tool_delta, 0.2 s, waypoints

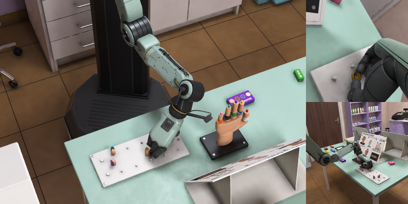R 55 1553 978, -13 99 10, -62 0 -79, 7, tips 23 37 128, 24 74 130, 7 52 89, -16 48 82. Base. Camera 1562, 1 79 61, 100 -1 0

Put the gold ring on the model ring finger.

R500500501500500500493t501504498i501495499m500502507r500501506
